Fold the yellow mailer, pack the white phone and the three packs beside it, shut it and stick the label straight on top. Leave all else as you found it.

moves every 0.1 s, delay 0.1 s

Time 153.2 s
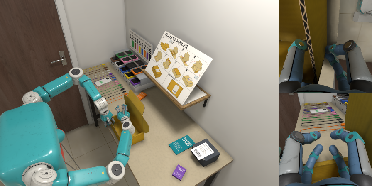C540 R466735483467514594569571514027t500478623i522500623m500519622r484500622e469726362 L449756466516598508471512405004t500507616i516500619m500490618r494500616e392686515

Rr490500502 Lt500496497i482499489m502516489r510499493
Rm500505501r488500502 Lt500499499i494500497m501505497r503500498
Rm500506502r487500503 Lt500501500i501500500m500499500r499500500
Rr486500503 Lt500502500i502500500m500498500r498500500
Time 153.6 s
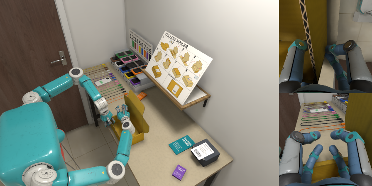C540 R467735483468514594569571513027t500478623i522500623m500519622r484500621e469726362 L449756466515598508471512405005t500508616i516500620m500489618r494500616e392686515

Rm500507502r485500504 Lt500502500i503500500m500498500r498500500
Rr484500503 Lr498500500
Rr484500503
Rm500507502r483500503 Li498500500
Rm500508502r483500503
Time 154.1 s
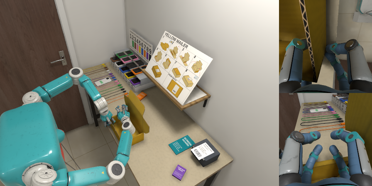C540 R467735483468514594569571513029t500478623i522500623m500521623r481500623e469726362 L449756466516598508471512405010t500510616i518500620m500486619r491500616e392686515

Rr482500503
Lm500500499
Rr482500502
Rm500508501r482500502
Rr481500502
hold
Rm500507501
Rr481500502
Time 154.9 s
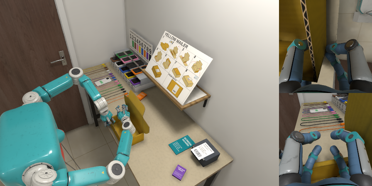C540 R467735483468514594569571513030t500478623i522500623m500522623r479500623e469726362 L449756466516598508471512405011t500510616i517500620m500486618r491500617e392686515

hold
Rm500506501
Li499500499
Rr481500502
L501500502
hold
L501500502m500500501
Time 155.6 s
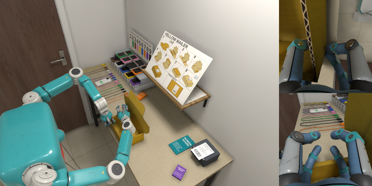C540 R467734483468514594569571513030t500478623i522500623m500523623r479500623e469726362 L449756466516598508471512405011t500510616i517500619m500486618r491500617e392686515

Rm500505501
hold
Rr481500502 Lm500501500
L501498502t500509503i507500502m500492502r490500503
L502495502t500513505i511500503m500489503r486500505
Rr480500502 L504494503t500513506i513500504m500488503r485500505
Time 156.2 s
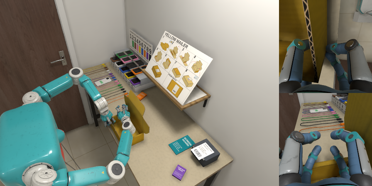C540 R467734483468514594569571513031t500478623i522500623m500523623r479500623e469726362 L449756466516598508471512405018t500514618i519500620m500483620r487500618e392686515

Rm500504502 L504494502t500509504i508500502m500492502r489500504
L503495502t500506502i503500501m500495501r493500502
Lm500497501
Rm500503501 Lt500502501
